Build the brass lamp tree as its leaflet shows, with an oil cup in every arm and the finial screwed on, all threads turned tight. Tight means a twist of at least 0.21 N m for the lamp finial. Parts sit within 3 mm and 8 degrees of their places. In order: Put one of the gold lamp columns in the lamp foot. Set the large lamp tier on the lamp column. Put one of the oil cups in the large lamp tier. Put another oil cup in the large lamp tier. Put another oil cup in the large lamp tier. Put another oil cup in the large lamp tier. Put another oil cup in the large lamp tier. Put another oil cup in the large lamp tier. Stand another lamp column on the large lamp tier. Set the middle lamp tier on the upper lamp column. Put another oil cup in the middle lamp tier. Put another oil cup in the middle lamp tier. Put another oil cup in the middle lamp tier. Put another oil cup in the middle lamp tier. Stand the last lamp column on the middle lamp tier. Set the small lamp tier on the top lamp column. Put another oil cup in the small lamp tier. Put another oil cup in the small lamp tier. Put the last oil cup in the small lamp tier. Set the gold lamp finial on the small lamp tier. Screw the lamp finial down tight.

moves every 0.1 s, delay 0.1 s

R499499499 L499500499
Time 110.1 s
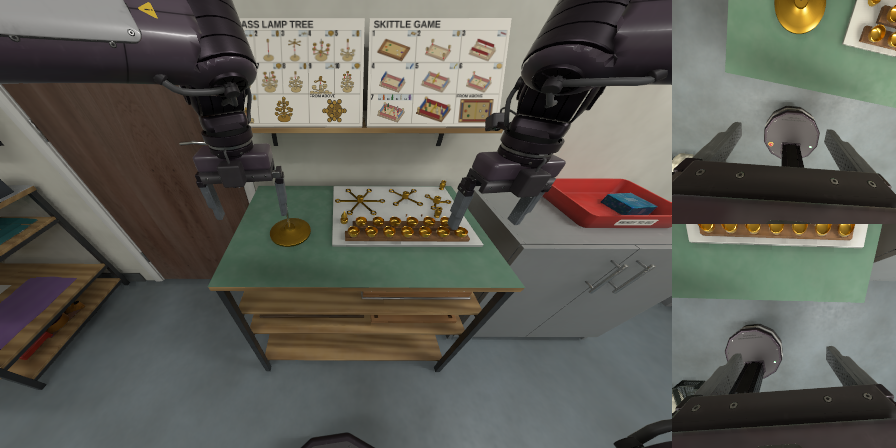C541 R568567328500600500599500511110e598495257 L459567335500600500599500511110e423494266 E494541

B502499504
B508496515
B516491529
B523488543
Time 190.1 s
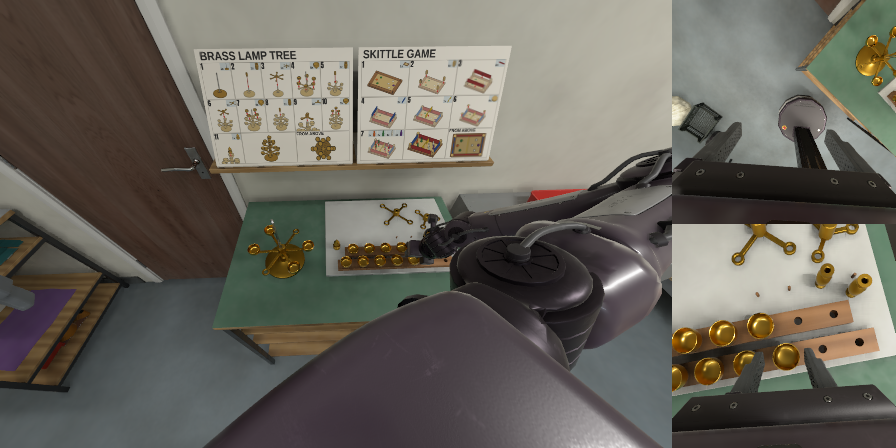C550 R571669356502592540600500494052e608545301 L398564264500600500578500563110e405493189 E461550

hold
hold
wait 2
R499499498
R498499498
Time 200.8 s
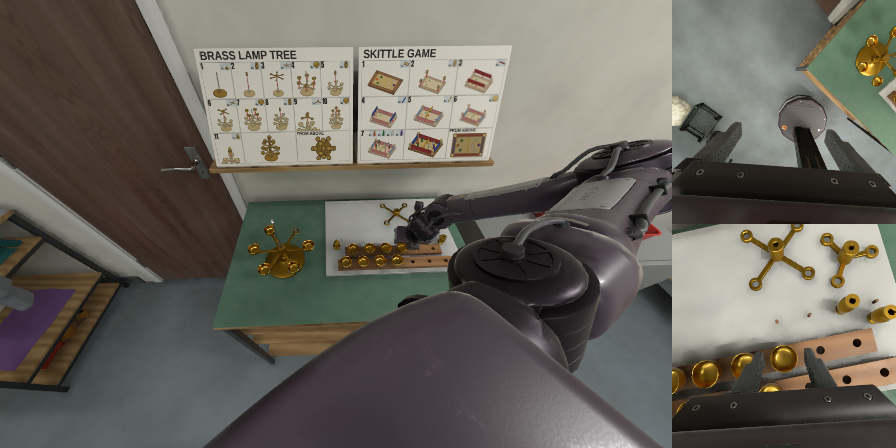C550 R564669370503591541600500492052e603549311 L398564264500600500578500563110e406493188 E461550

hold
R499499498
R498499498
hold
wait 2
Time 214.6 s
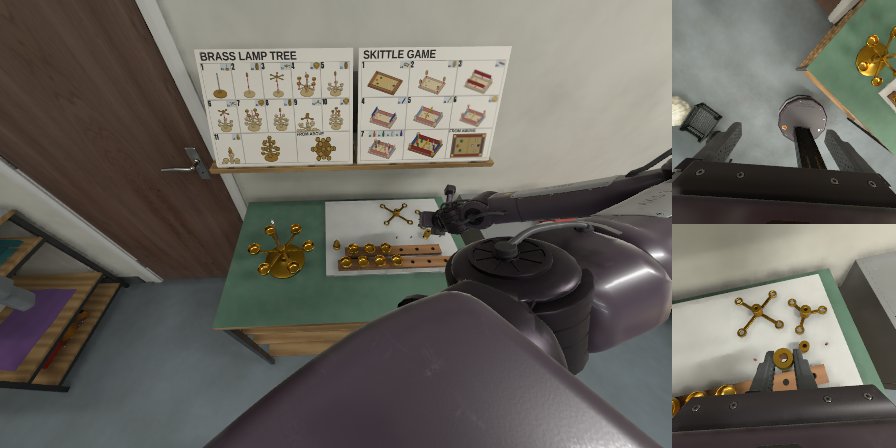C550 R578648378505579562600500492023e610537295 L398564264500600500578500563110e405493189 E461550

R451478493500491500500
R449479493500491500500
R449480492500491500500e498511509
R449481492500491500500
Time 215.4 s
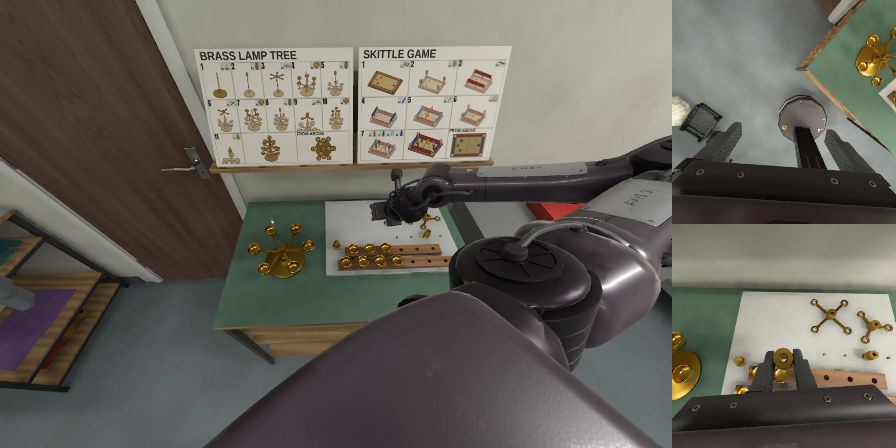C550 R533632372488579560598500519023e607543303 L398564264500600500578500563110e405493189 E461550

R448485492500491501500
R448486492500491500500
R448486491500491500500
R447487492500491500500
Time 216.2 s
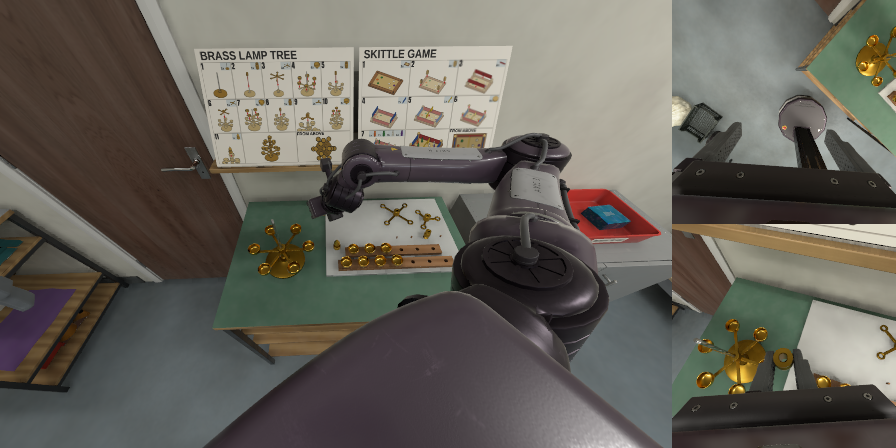C550 R486621366472579555589500546023e583557330 L398564264500600500578500563110e406493188 E461550

R447491491500492500500
R448494491500493500500
R450498491500494500500
R458501492501494500500
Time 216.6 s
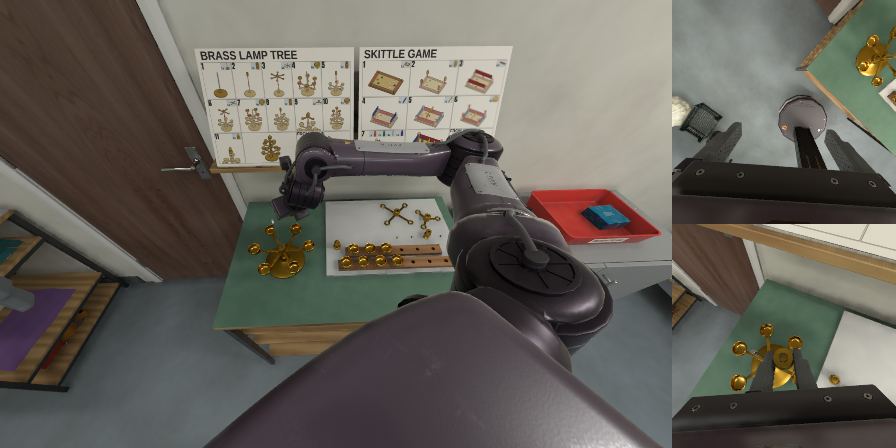C550 R460619362466579551583500556023e557561340 L399564264500600500578500563110e406493188 E461550

R470504494501496501500
R483504496500498501500e485501502
R495502498
hold
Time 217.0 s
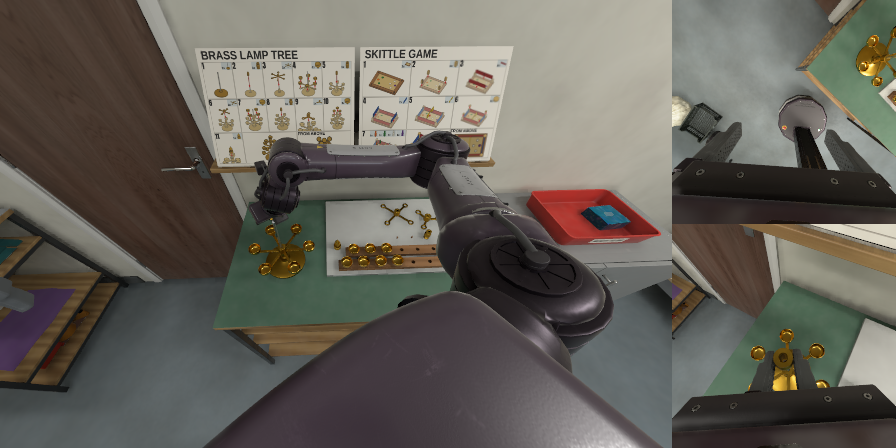C550 R451620361464579550580500559023e551563341 L399564264500600500578500563110e406493188 E461550

R502499499
hold
R500503499
R500509499
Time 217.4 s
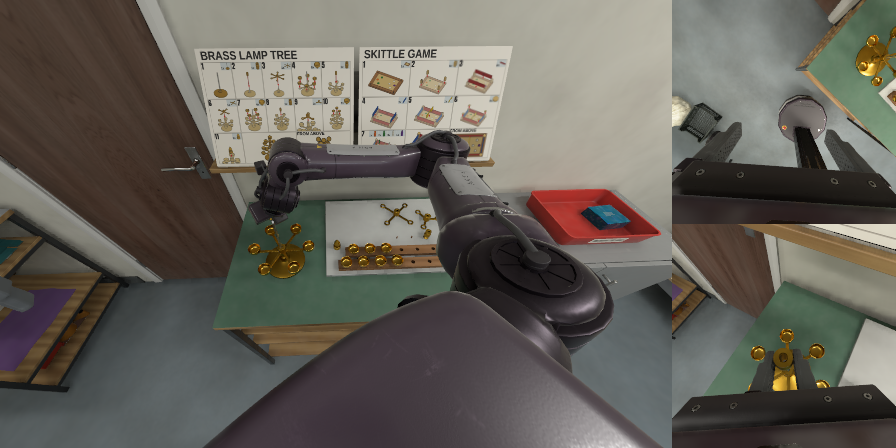C550 R451620361463579549580500559023e550562342 L399564264500600500578500563110e406493188 E461550

R501516499
R501522499
R501531498
R500538498
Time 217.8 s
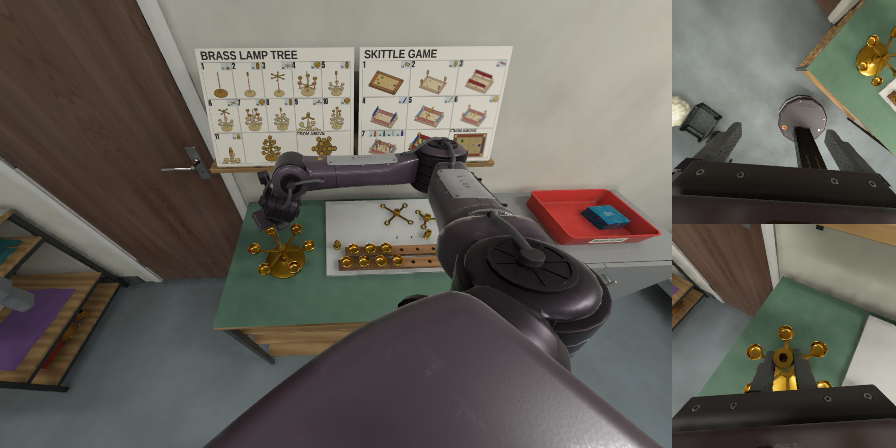C550 R451629361464579550581500559023e551565341 L399564264500600500578500563110e406493188 E461550

R501541499e501512497
R501542499e499511497
R501539499e497512497
R501534499e496511497
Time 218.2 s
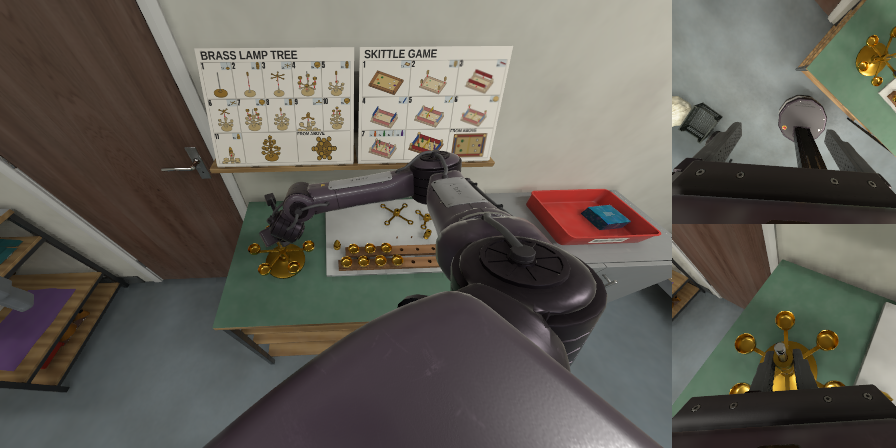C550 R451648361464579549580500559023e551571339 L399564264500600500578500563110e406493188 E461550

R501526499
R501517499
R501510498
hold
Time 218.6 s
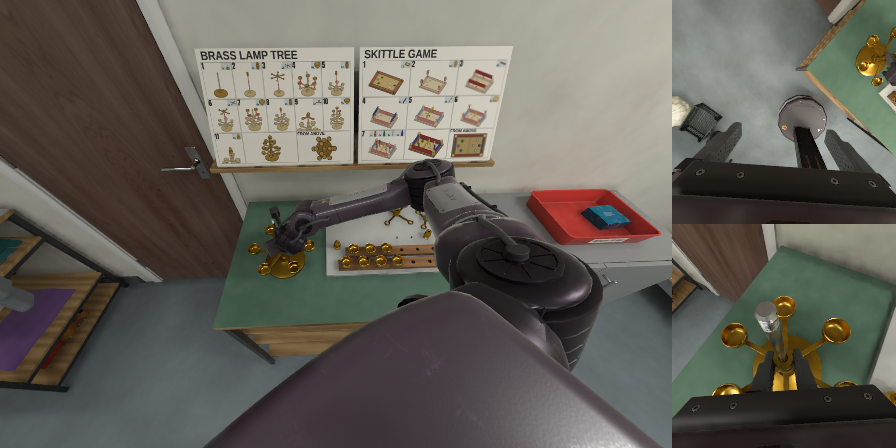C550 R451659361463579549580500560023e550575338 L399564264500600500578500563110e406493188 E461550

R501500499
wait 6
R501500499500500500527
hold
hold
hold
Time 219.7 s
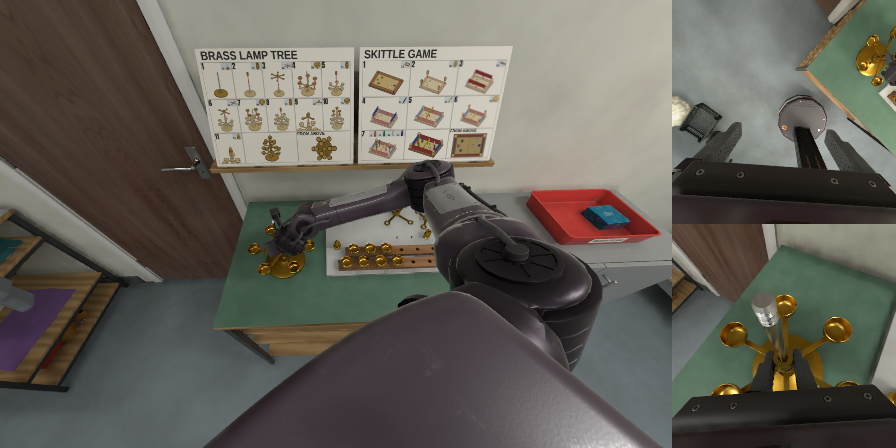C550 R451659361463579550580500559023e550575338 L399564264500600500578500563110e406493188 E461550

hold
R501499499
hold
hold
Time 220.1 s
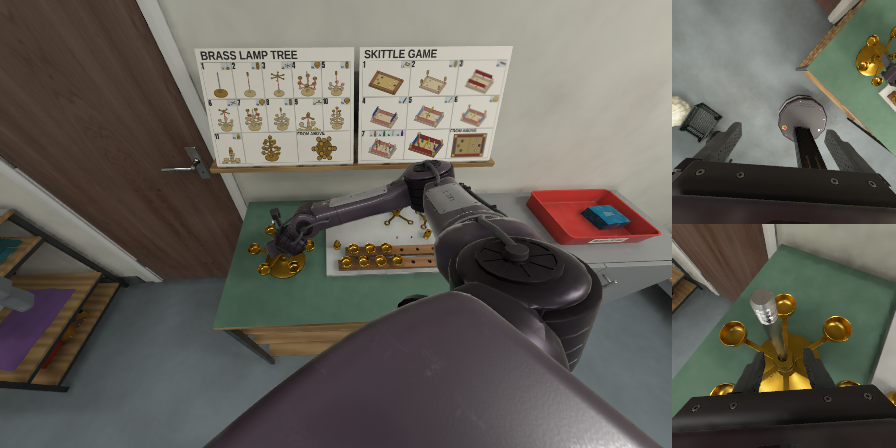C550 R452659361463579549580500560050e550575338 L399564264500600500578500563110e406493188 E461550

R503494496
R507485491
R517479485501502500500
R530479480501505500500e520492499
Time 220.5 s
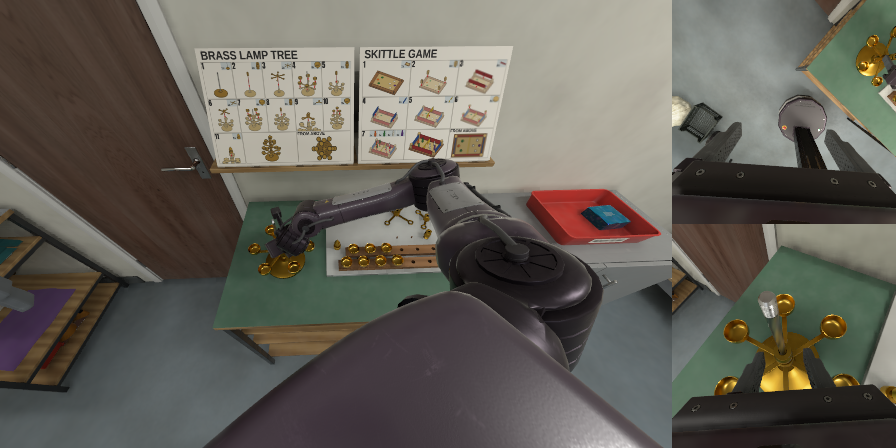C550 R454655358463579550581500559050e552575338 L399564264500600500578500563110e406493188 E461550

R542485480501508500500
R549491484502510500500
R553498488502511500500
R554501491502512500500
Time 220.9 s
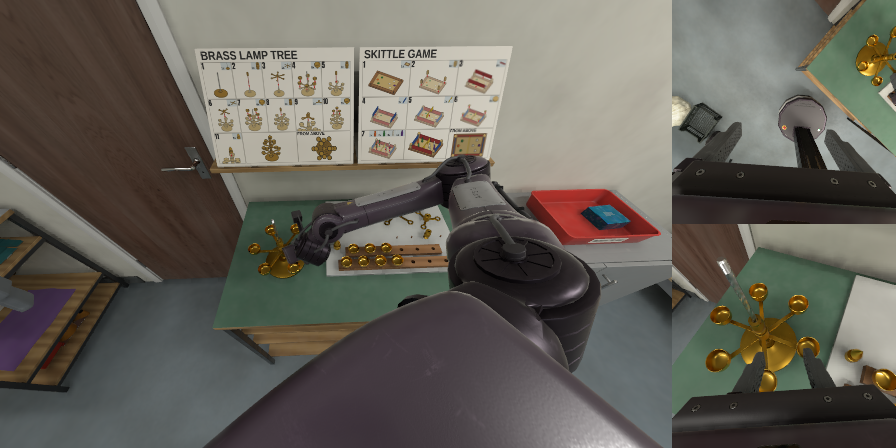C550 R473650351470577556587499549050e564572336 L399564264500600500578500563110e406493188 E461550

R555504495503513500500
R555505499503513500500e532483488
R555506504503514500500
R554507510503514500500
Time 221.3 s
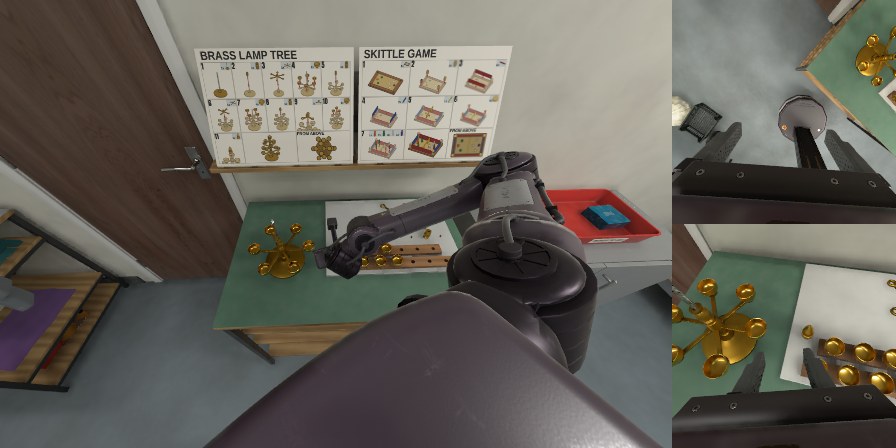C550 R497651349482575563595498530050e580566331 L398564264500600500578500563110e406493188 E461550

R552510516502514500500
R549510523503514500500
R545510528503514500500
R541510533503514500500
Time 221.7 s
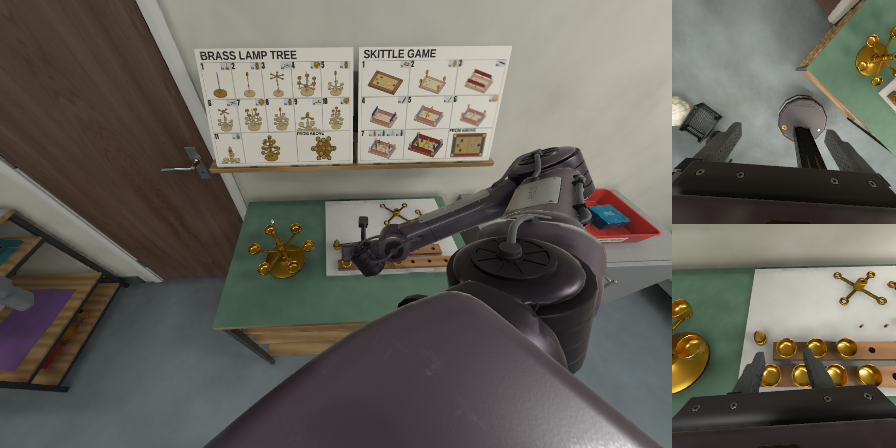C550 R521656360498572569600497506050e592559323 L398564264500600500578500563110e405493189 E461550

R538510537503515500500
R536509539503515500500
R534508540503514500500
R533508541502514500500e492503508
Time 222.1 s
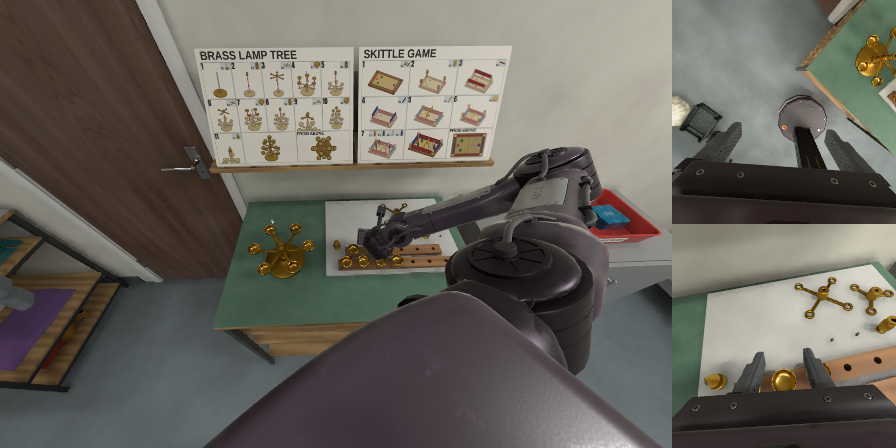C550 R536660376512569571599497486050e592559323 L398564264500600500578500563110e406493189 E461550

R532507541502513500500e489504509
R531506542503513500500
R531506541502513500500
R531505541502512500500
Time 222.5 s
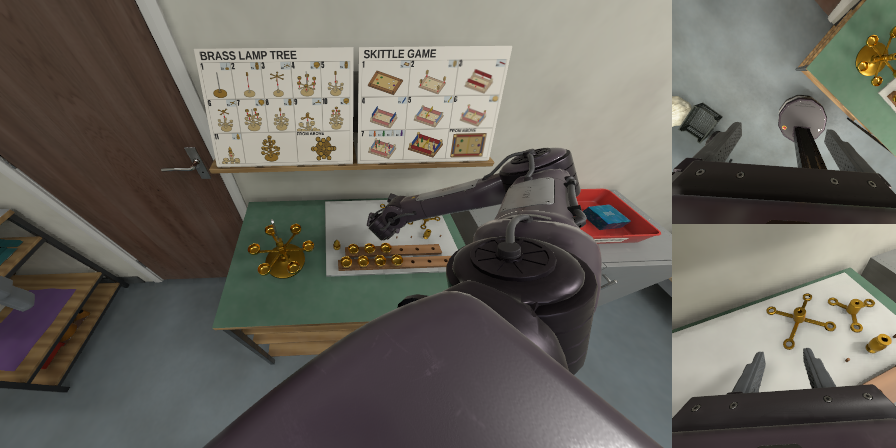C550 R552665397528567569593498464050e587562326 L398564264500600500578500563110e406493188 E461550

R531505540502511500500
R530504539502510500500
R525502533502509500500e482508510
R519501523502506500500
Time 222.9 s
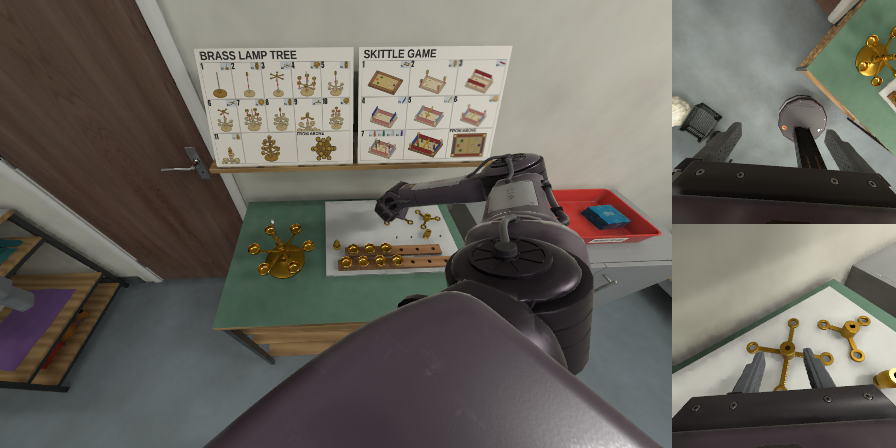C550 R564667413538565566587500451050e582566329 L398564264500600500578500563110e406493188 E461550

R511499514501503500500
R505499504
hold
hold
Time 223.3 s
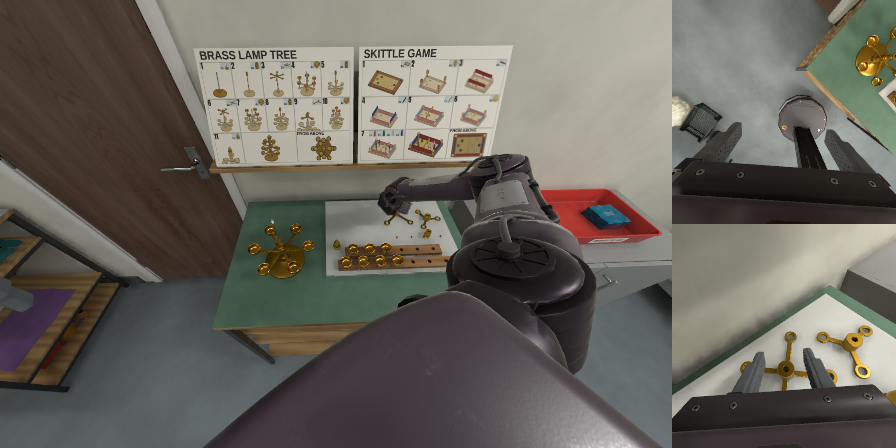C550 R568667418541565565585500447050e578567331 L398564264500600500578500563110e406493188 E461550

hold
hold
hold
R499499499
hold
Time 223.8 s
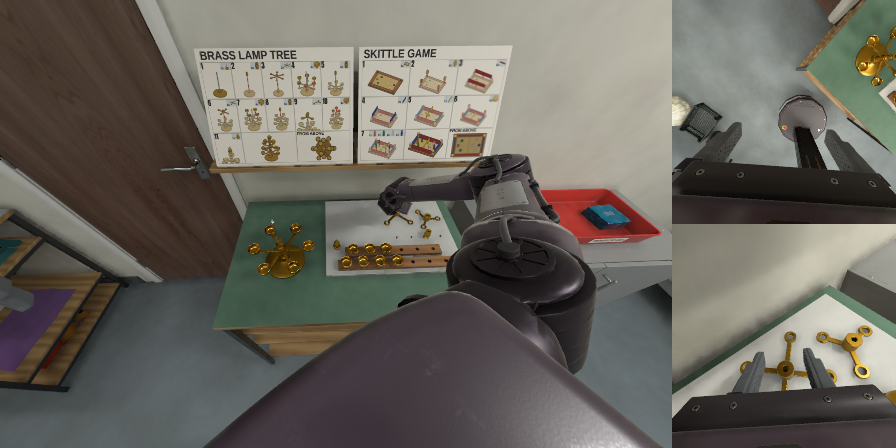C550 R568667418541564565585500447050e578567331 L398564264500600500578500563110e406493188 E461550

R499498498
hold
hold
R500511499
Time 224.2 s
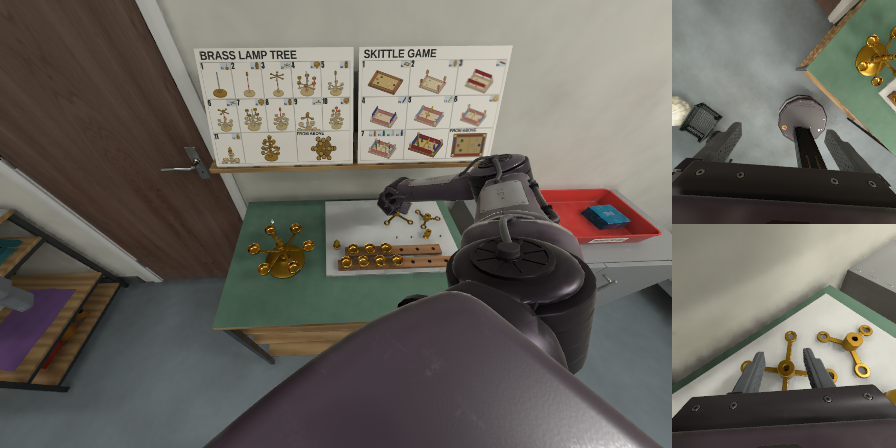C550 R568667418541565565585500447050e578567331 L398564264500600500578500563110e406493188 E461550

R500524499
R500528499
R500524499
R500513498
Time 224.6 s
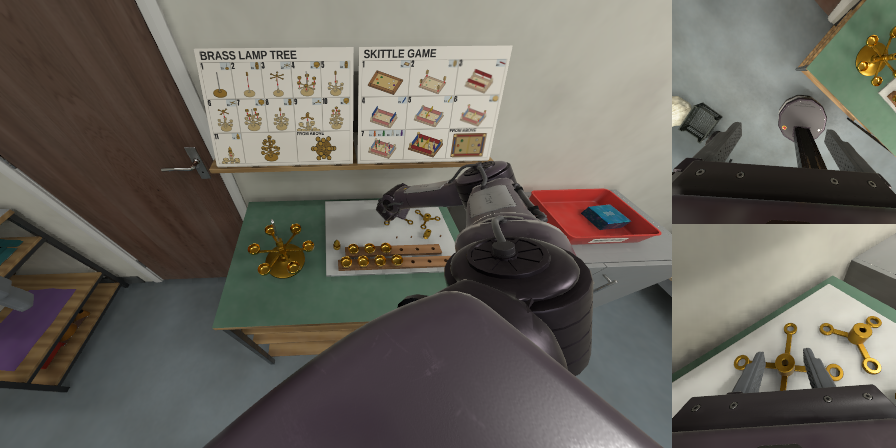C550 R568677419541564565585500447050e572575332 L398564264500600500578500563110e406493188 E461550

hold
hold
hold
R500499499
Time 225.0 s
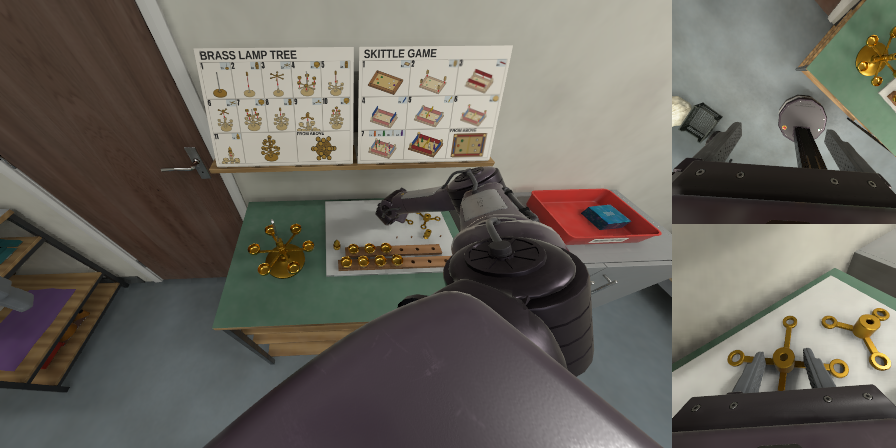C550 R568680418541564565585500447050e572575332 L398564264500600500578500563110e406493188 E461550

hold
R499499499500500500460
R499498499500500500460
R500498499501500500460
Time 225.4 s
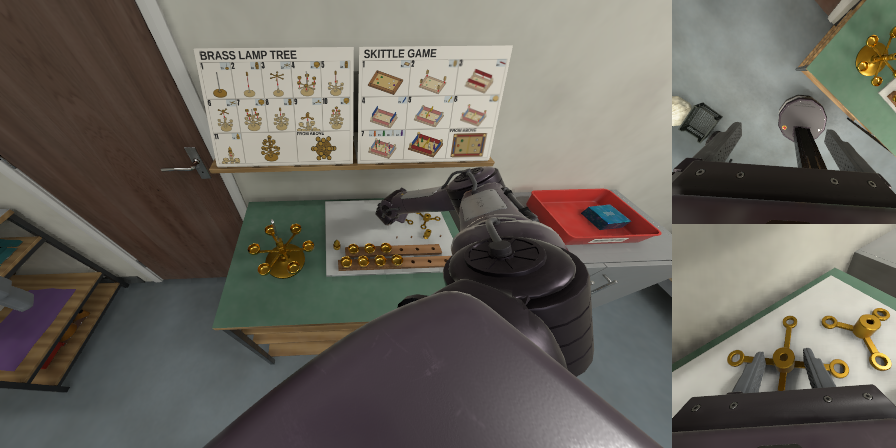C550 R568680418541565565585500447050e572575332 L398564264500600500578500563110e406493188 E461550

hold
R500499498500500500460
hold
hold
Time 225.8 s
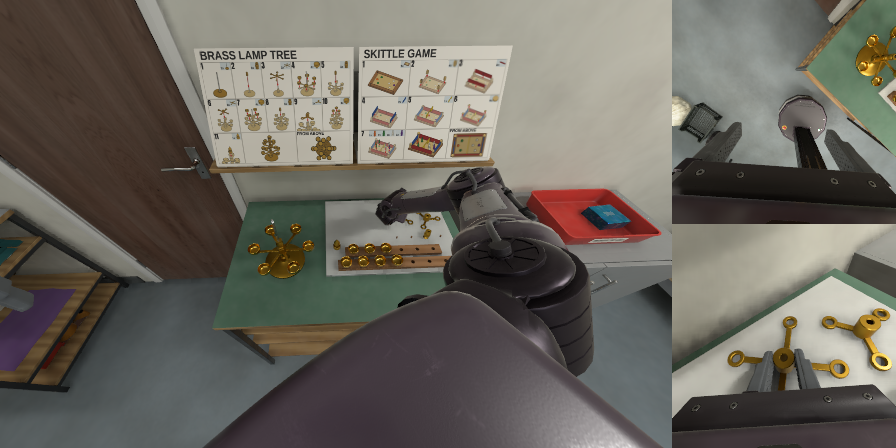C550 R568680419541564565585500447027e572575332 L398564264500600500578500563110e406493188 E461550

hold
R500492498
R500480498
R496467496500497500500
R487460488500490500500
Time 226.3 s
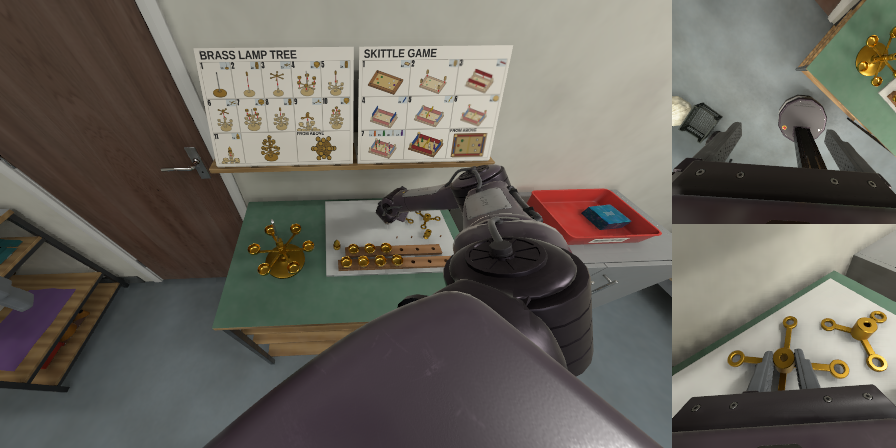C550 R568676418540565565585500447027e574573331 L398564264500600500578500563110e406493188 E461550

R480458481501485500500
R476463477501482500500
R473468476501481500500
R472472477501481499500
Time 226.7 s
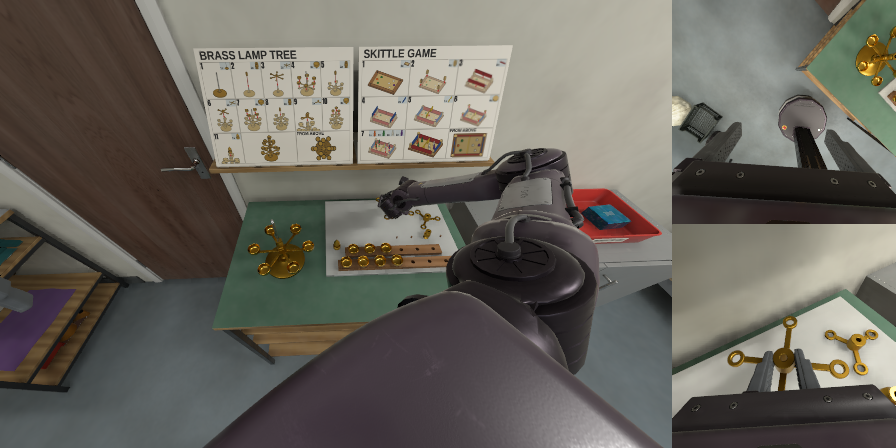C550 R560660411526565572594500466027e589561325 L398564264500600500578500563110e405493188 E461550

R471474478501481500500
R471475478500481500500
R472476478500481500500
R472477478501481500500
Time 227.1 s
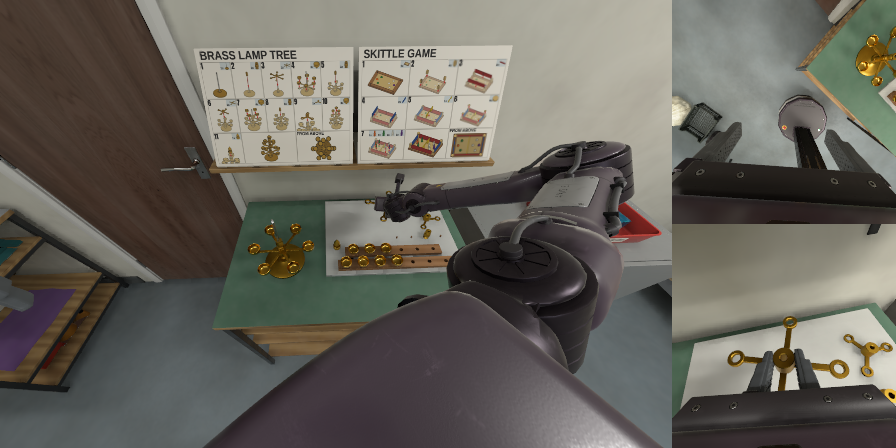C550 R547649402505565576600500494027e598553317 L398564264500600500578500563110e405493188 E461550

R472479478501481500500
R472480479500481500500
R472480480500482500500
R471481480500482500500
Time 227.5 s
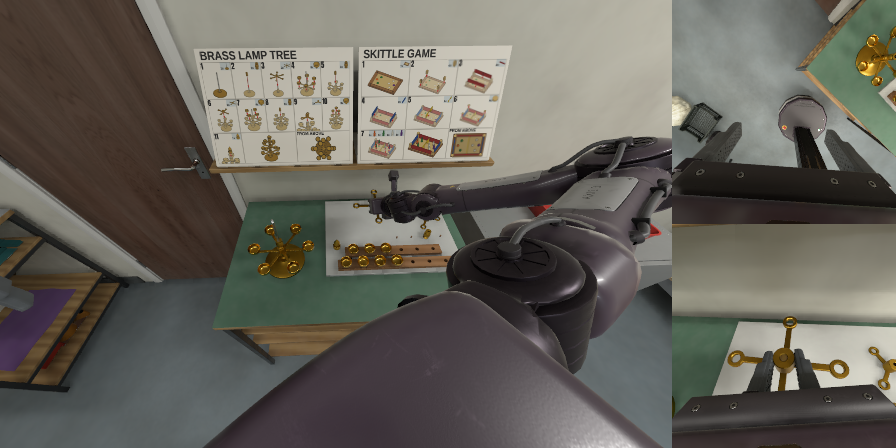C550 R535640393483564574597500523027e603548311 L398564264500600500578500563110e405493188 E461550

R471481480500481500500e506498491
R471481480501481501500
R470482481501481501500
R471483481500481500500
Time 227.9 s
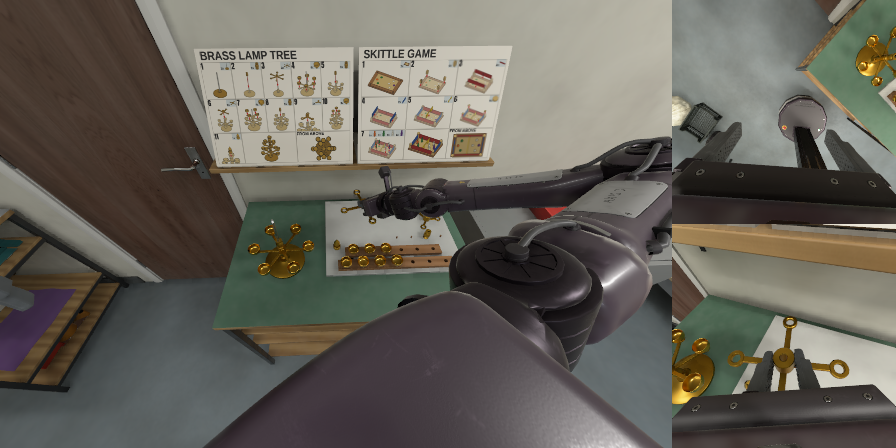C550 R522632384462564567587500550027e606546306 L398564264500600500578500563110e405493188 E461550

R470483481500482500500
R469484482500482500500
R468484482500481500500
R468484482500481500500
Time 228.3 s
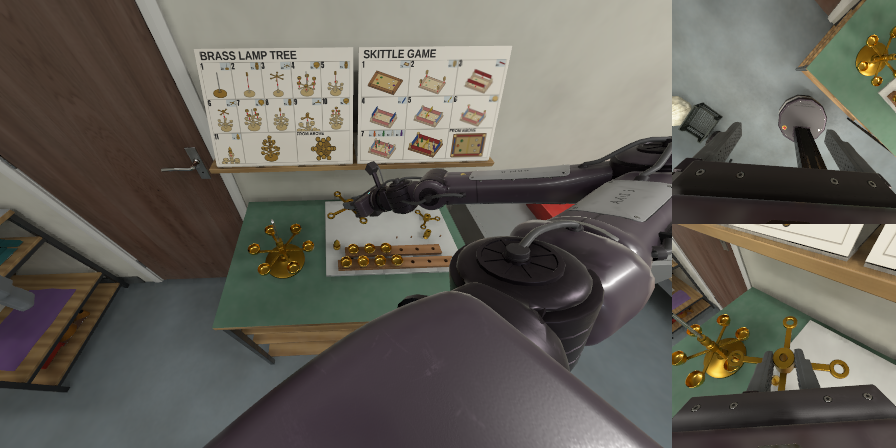C550 R509625377445564553569500572027e606545306 L398564264500600500578500563110e405493188 E461550

R468486483500482500500
R467487484501482500500
R465487484501481500500
R464487484500481500500
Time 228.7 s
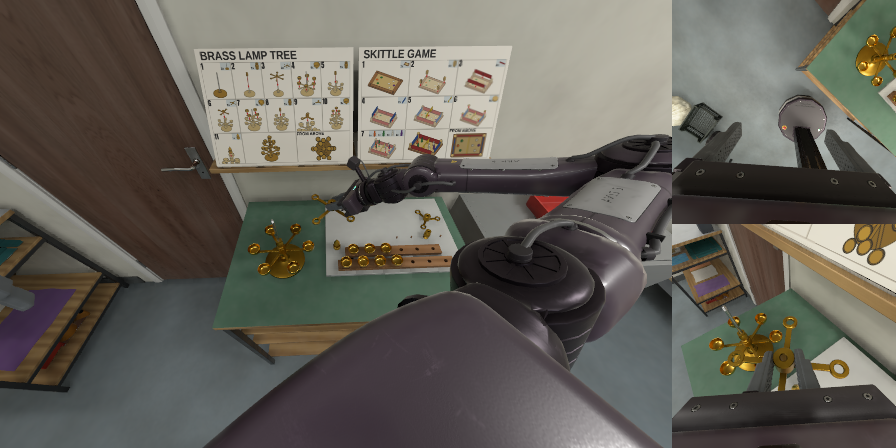C550 R494620370432565535546500589027e603547310 L398564264500600500578500563110e405493188 E461550

R463488485500482501500
R462490486500482501500
R461493487500482500500
R458495488500481500500
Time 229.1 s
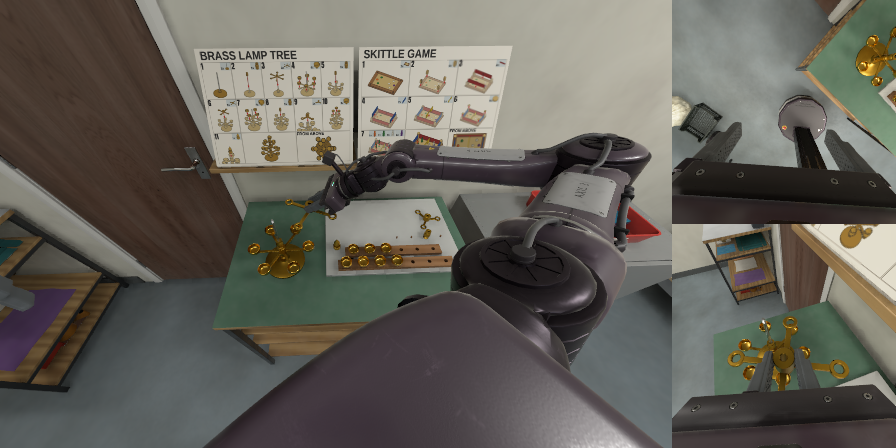C550 R478615364425564514518500598027e596552320 L398564264500600500578500563110e406493188 E461550

R457500490501482500500e461512530
R457505492501483500500e456510529
R463508495500485500500
R473511498500489500500
